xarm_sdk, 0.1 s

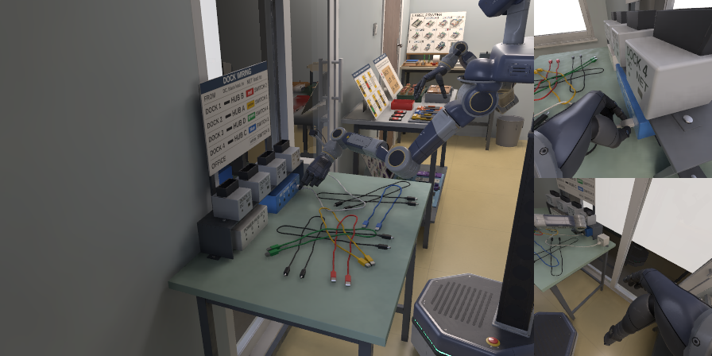R 362 -302 272, -16 34 -93, 90 43 1, 96, tips 15 -12 123, 21 106 124, 4 106 125, -13 107 122, -28 104 102. L 644 349 33, 52 16 -84, 23 -97 -4, 2, tips 15 -37 123, 16 -64 126, 7 -45 63, -10 -43 56, -22 -42 51. Base. Camera -177 1683 714, 55 -74 -38, -81 -58 -6
right.set_servo_cartesian([362.5, -301.5, 272.1, 179.6, -22.2, 115.4])
right.set_gripper_position(850)
right.move_thumb(15.0, -12.0, 123.1)
right.move_index(21.1, 105.7, 124.2)
right.move_middle(4.0, 106.3, 125.3)
right.move_ring(-12.5, 106.7, 121.6)
right.move_little(-28.1, 104.4, 102.2)
left.set_servo_cartesian([644.1, 348.9, 33.5, -177.2, -32.7, 12.0])
left.set_gripper_position(21)
left.move_thumb(14.8, -37.4, 123.2)
left.move_index(15.5, -64.4, 125.8)
left.move_middle(6.7, -45.2, 63.0)
left.move_ring(-9.8, -43.0, 55.7)
left.move_little(-22.4, -41.6, 51.1)
base.move(0.0, 0.0, 0.0)

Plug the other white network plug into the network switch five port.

right.set_servo_cartesian([362.7, -301.5, 271.9, 179.6, -22.1, 115.4])
left.set_servo_cartesian([643.5, 349.0, 32.7, -177.2, -32.6, 12.1])
left.set_gripper_position(56)
left.move_thumb(14.8, -34.5, 123.2)
left.move_index(15.5, -67.8, 125.8)
left.move_middle(6.7, -45.2, 63.1)
left.move_ring(-9.9, -43.1, 55.3)
left.move_little(-22.1, -41.5, 51.3)
